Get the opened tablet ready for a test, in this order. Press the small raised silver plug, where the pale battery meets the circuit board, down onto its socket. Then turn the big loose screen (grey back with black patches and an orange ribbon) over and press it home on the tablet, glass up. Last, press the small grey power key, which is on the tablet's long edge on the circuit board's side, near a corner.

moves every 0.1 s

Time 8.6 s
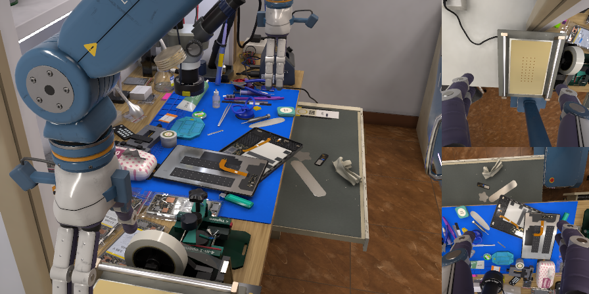C532 R532604510504600501479502402126t500425646i512574647m488574647e613524511 L468599353500600500522500598126t500575645i512426647m488426647e536491338

R510499500499500499500 L502500499
R512498501498501498500 L502499499
R509500502500503500500
R507502504502506500500
R505504505503510501500
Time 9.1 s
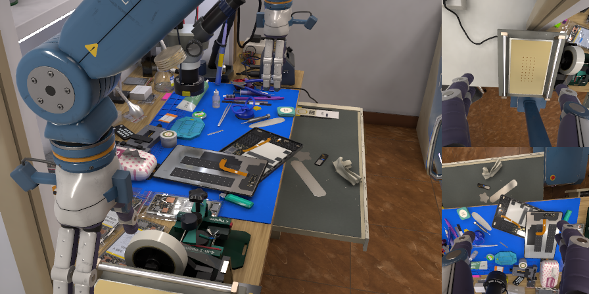C532 R532605512505600502473503404126t500425646i512574647m488574647e612523510 L468599353500600500522500598126t500575645i512426647m488426647e536491338

R503506506504514502500
R502508508504518502500
R500509510505521503500
R498510511506524505500
R497512511506526506500
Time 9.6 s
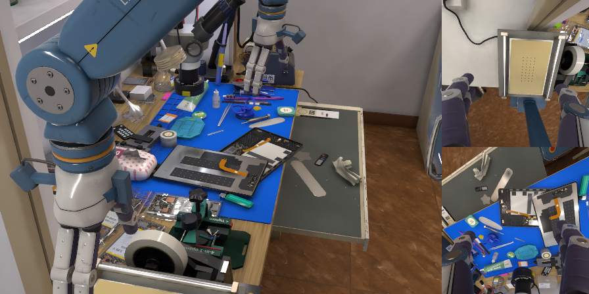C532 R527611516500599511438509422126t500425646i512574647m488574647e607520509 L468599353500600500522500598126t500575645i512426647m488426647e536491338

R496513511506528508500
R494514510505529509500
R493515509505529510500
R493516508504530511500
R493516506502529512500
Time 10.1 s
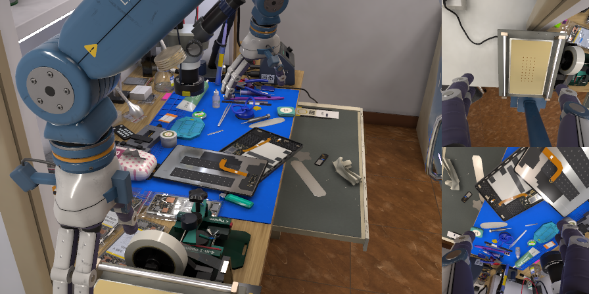C532 R521619521492597521408501461126t500425646i512574647m488574647e598518507 L468599353500600500522500598126t500575645i512426647m488426647e536491338

R492516504501529512500
R492516502499528512500
R492517500498527513500
R493517498497526513500
R495517496496523512500
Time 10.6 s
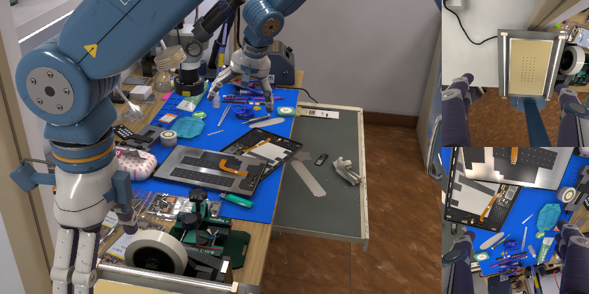C532 R512629522481595526404477516126t500425646i512574647m488574647e587517505 L468599353500600500522500598126t500575645i512426647m488426647e536491338

R496516495495522511500
R497516493494520510500
R499514493494517508500
R500513493494515507500
R501510493495513506500
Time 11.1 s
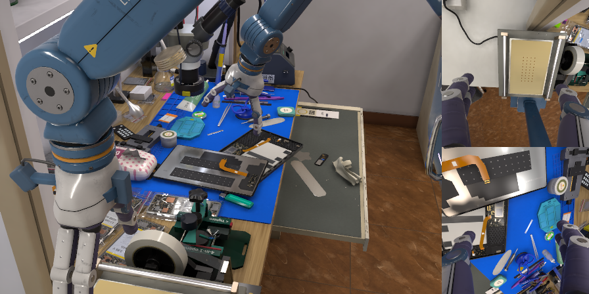C532 R507638519474594524419466548126t500425646i512574647m488574647e579519503 L468599353500600500522500598126t500575645i512426647m488426647e536491338

R503509493495511504500
R504507494496507503500
R505503496498504502500
R506501498
hold
hold
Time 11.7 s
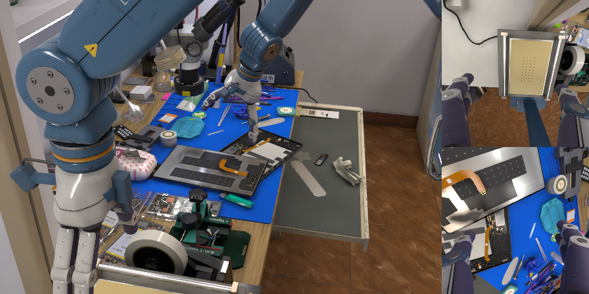C532 R506640517472594522426465557126t500425646i512574647m488574647e576520502 L468599353500600500522500598126t500575645i512426647m488426647e536491338

hold
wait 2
R508499499
hold
hold
Rt500501500i500499500m500499500
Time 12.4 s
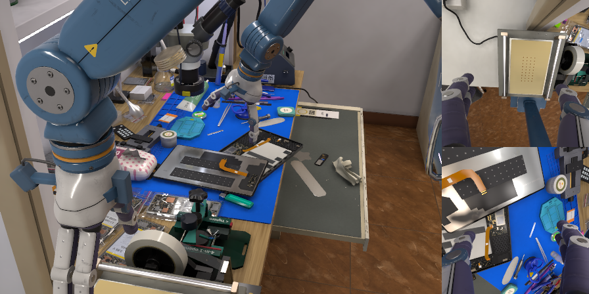C532 R506640517472594522426465557126t500425646i512574647m488574647e577520502 L468599353500600500522500598126t500575645i512426647m488426647e536491338

R507501499t500512500i500488500m500488500
R507503499
R506505499t500511499i500489499m500489499
R505507499t500504500i500502500m500502500
R505507499t500505502i500495501m500495501
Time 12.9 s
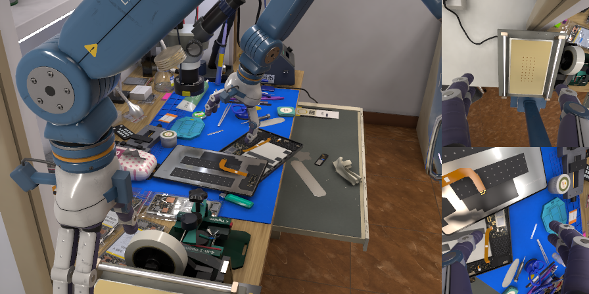C532 R506643517473594522426465557108t500438646i512563647m488563647e575521502 L468599353500600500522500598126t500575645i512426647m488426647e536491338

R506507499t500498500i500497500m500497500
R506508499t500500499i500497499m500497499
R506509499t500501499i500498499m500498499
R504509500t500509501i500494501m500494501
R502510501t500521501i500484501m500484501
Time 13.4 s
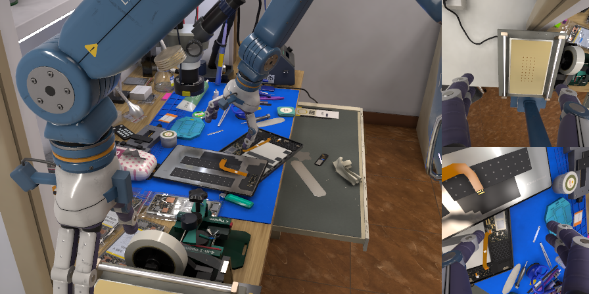C532 R505647518473594522426465557096t500443646i512556647m488556647e571524500 L468599353500600500522500598126t500575645i512426647m488426647e536491338

R500508503t500503500i500497500m500497500
R498505505t500494499i500505499m500505499
R498503504t500488498i500509499m500509499
R500503503
R502503501500500500500t500498500
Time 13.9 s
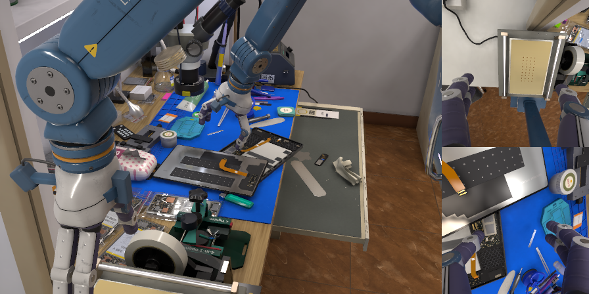C532 R501650521473594521426465558100t500440645i512557647m488557647e565526498 L468599353500600500522500598126t500575645i512426647m488426647e536491338

R505505499
R507507497t500501500
R508510496
R508515497
R506519498
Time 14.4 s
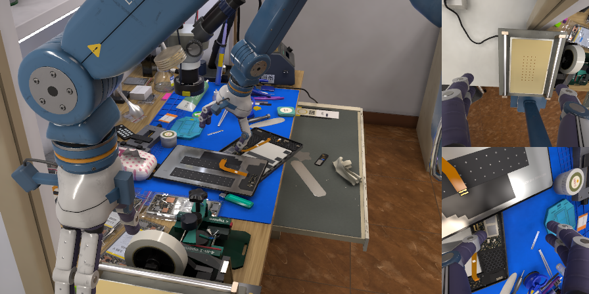C532 R501652520474594521425467557095t500445645i512557647m488557647e563528497 L469599352500600500522500598126t500575645i512426647m488426647e536491338

R504522500
R501524502t500491501
R499523504501502503500t500486502
Rt500481502
Rt500476502
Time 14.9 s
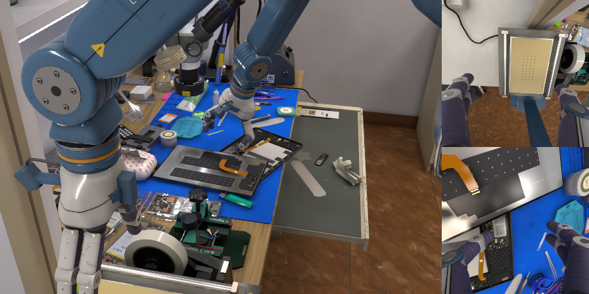C532 R504653518476595518423470557083t500457644i512557647m488557647e562529497 L469599352500600500522500597126t500575645i512426647m488426647e536491338

Rt500472501
Rt500468500
Rt500467498
Rt500466497
R495519507t500464495
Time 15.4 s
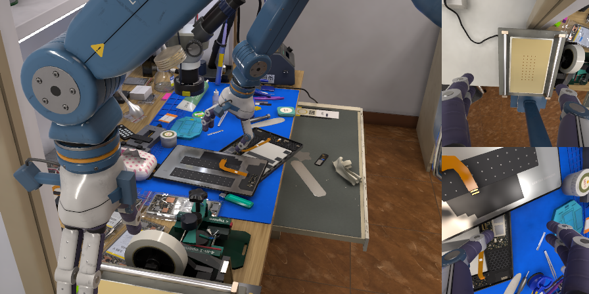C532 R503653518476595518423470557084t500456646i512557647m488557647e562529497 L469599352500600500522500597126t500575645i512426647m488426647e536491338

R496515507t500463495
R497506508t500463493
R500498507t500465492
R503489504503504504500t500470491
R504480500502505504500
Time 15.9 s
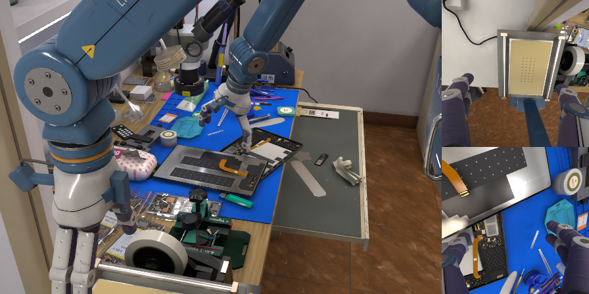C532 R501649520475595520426468559123t500418639i512558647m488557647e564526498 L467599353500600500522500598126t500575645i512426647m488426647e536491337

R503479491498513503500t500513504
R501486482495522502500t500522506
R496494476492531501500t500522506
R493500473489537501500t500513503
R492504472487540502500 L500500501
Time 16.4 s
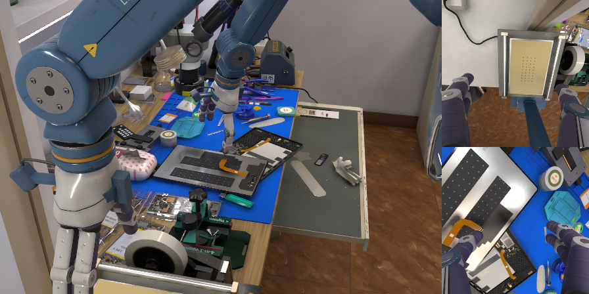C532 R496645510482597518467477592101t500439645i512558647m488558647e558521489 L468599353500600500522500598126t500575645i512426647m488426647e536491337

R493505472487540502500
R493506473488538502500t500501500
R494507474489536501500
R496506481492526501500
R498503488494517501500
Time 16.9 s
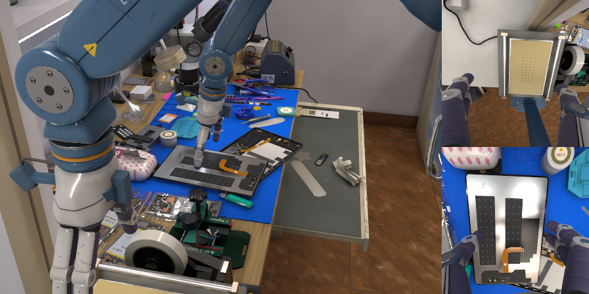C532 R491649497488599508527496596100t500441646i512558647m488558647e548523479 L468599353500600500522500598126t500575645i512426647m488426647e536491338

R501501495497509501500
L503499500
hold
hold
R504503501
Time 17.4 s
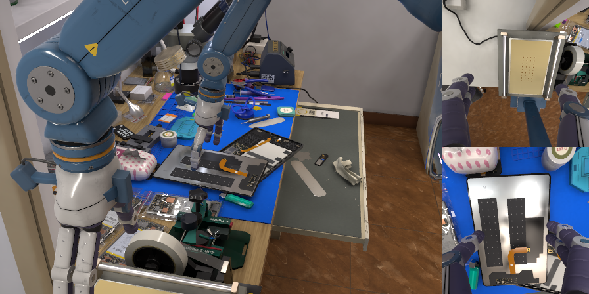C532 R490649496487599506531498595100t500441646i512558647m488558647e547524478 L468599353500600500522500598126t500575645i512426647m488426647e536491338

R504508501
R504512501
R504514501
R504511501
R506507501
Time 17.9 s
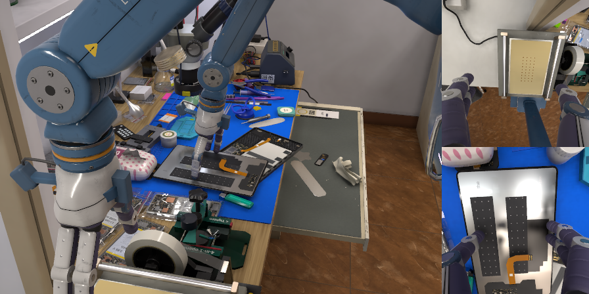C532 R490655496487599506531498595100t500441645i512558647m488558646e545528478 L468599353500600500522500598126t500575645i512426647m488426647e536491338

R514504502500498499500
R523505503500495499500
R532504504500493499500
R539504504500492499500
R542504503500492499500t500501500m500501501
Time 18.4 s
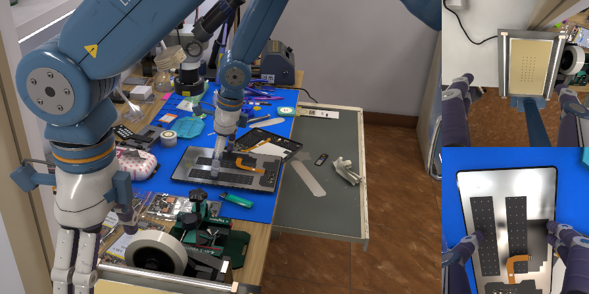C532 R502655497487599504520498598100t500440645i512558647m488558646e551526485 L468599353500600500522500598126t500575645i512426647m488426647e536491338

R544504503500491499500
R544504503500490499500
R544504503501488499500
R545505503500488499500
R543504502500489499500m500498501
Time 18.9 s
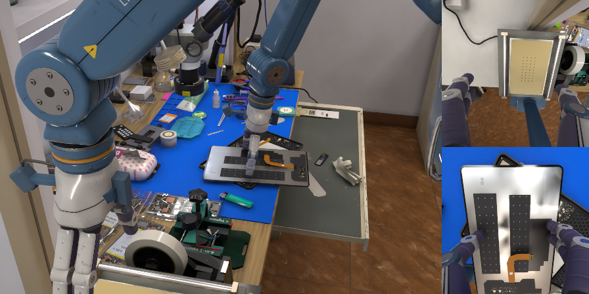C532 R520655498487599502506499600101t500441645i512558647m488561646e567525499 L468599353500600500522500598126t500575645i512426647m488426647e536491338

R535503501500491500500m500497501
R525501501500493500500m500496501
R517496500t500501501m500496501 L501499500
R511490500m500496501
R508488499m500498500
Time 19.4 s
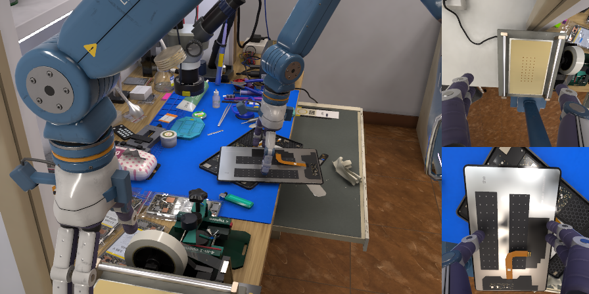C532 R526653499487599501498498600099t500441646i512558647m488557647e581527507 L468599353500600500522500598126t500575645i512426647m488426647e536491338

R508489498m500500499
Rt500499500
Rm500502500
Rm500501500
hold
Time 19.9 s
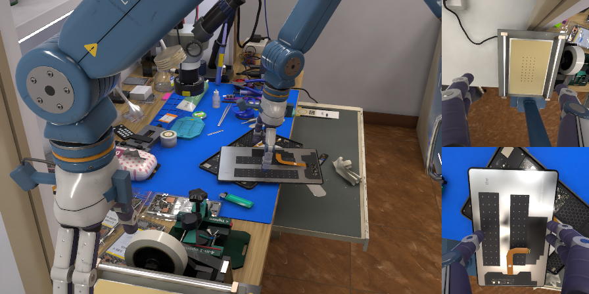C532 R526651499487599501498498600100t500441646i512558647m488558647e584526508 L468599353500600500522500598126t500575645i512426647m488426647e536491338

R508497499t500506499i500494500m500494500
R508493499t500512499i500488500m500488500
R508489499i500488500m500488500
R509488500t500508500i500488500m500488500
R508488500t500505500i500488500m500488500
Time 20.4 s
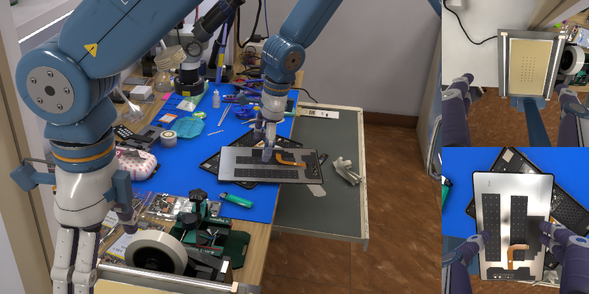C532 R526647499487599501498498600075t500453645i512544647m488544647e587526509 L468599353500600500522500598126t500575645i512426647m488426647e536491338

R508492499t500504500i500488500m500488500
R508496499t500506500i500488500m500488500
Rt500507500i500489500m500489500
Rt500511500i500495500m500495500
Rt500512500i500496500m500495500
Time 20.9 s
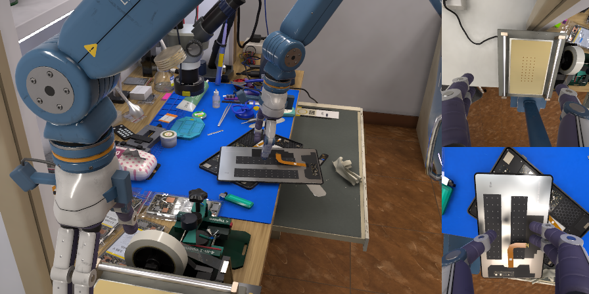C532 R526646499487599501498498600050t500463645i512530647m488530647e589526509 L468599353500600500522500598126t500575645i512426647m488426647e536491338

Rt500503500i500497500
Rt500511498i500488498m500488498
R508494500t500504499i500497499m500497499e474488488 L502494499e483510504
R508486500t500515497i500491498m500491498e474481488 L502487500e483502504
R509478499t500500501i500505501m500505501e475474489 L502479500e483496504
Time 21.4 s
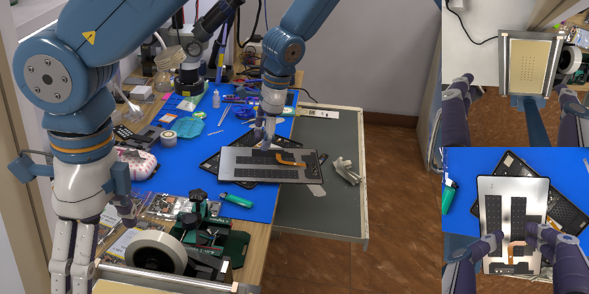C532 R526644499487599501498498600033t500473644i512523646m488523645e589523509 L468596353500600500522500598126t500575645i512426647m488426647e537489338

R509473499e478470489 L502474499e484492504
R509472500t500494502e478470489 L502473499e484492503
R509476500e474471489 L502477499e483493504
R509478500500500499500e472471488 L501479500e482494504
R509478500e472470488 L501478500e482494504
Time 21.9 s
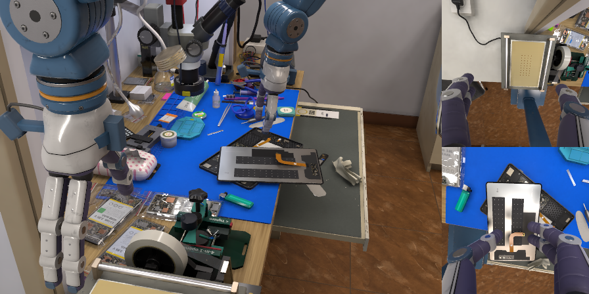C532 R526631499487599502498498600039t500471645i512527647m488528647e591512510 L468584353500600500522500598126t500575645i512426647m488426647e537476337

R509479500e471471488 L502479500e481495504
R509479500e471471488 L503479499e481495504
R509480500e470471487 L502481499e480496504
R509486500e466474486 L502487500e478499505
hold
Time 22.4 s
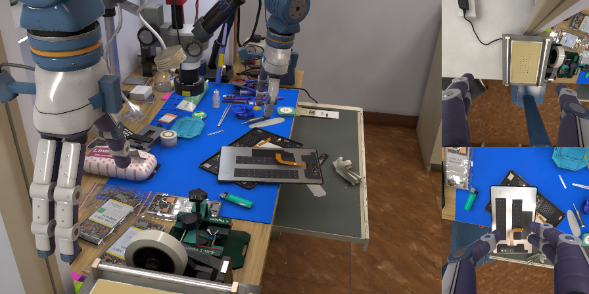C532 R526621499487599502498498600039t500471645i512527647m488528647e590501510 L468574353500600500522500598126t500575645i512426647m488426647e537466337

hold
hold
hold
hold
L502498499
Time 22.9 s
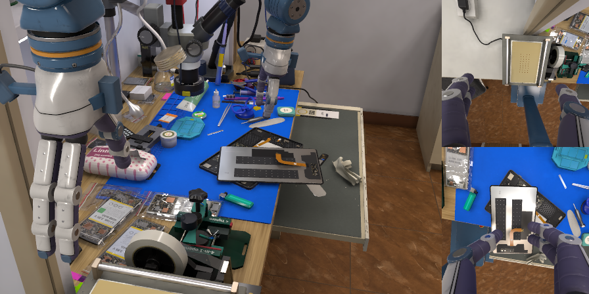C532 R526621499487599502498498600039t500471645i512527647m488528647e589501509 L468574353500600500522500598126t500575645i512426647m488426647e537466338

R509498498499499499500
R508499495499497499500
R508500492498494500500
R508502488497491500500
R507503484497488501500
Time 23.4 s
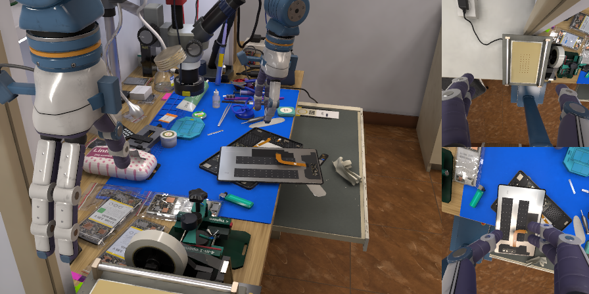C532 R525622495486599497487501599039t500471645i512527647m488528647e587500509 L468574353500600500522500598126t500575645i512426647m488426647e537466338

R507503481497485502500
R507504478497482503500
R507505475497480504500
R507506473497478505500
R508506471498476506500
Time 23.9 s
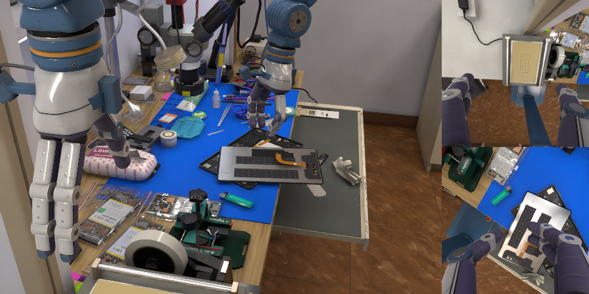C532 R524626482483597485456506590039t500471645i512527647m488528647e578498504 L468574353500600500522500598126t500575645i512426647m488426647e537465338

R510506470498476507500
R512506469498476508500
R513506471499476510500
R514505473501476512500
R513506476505477513500
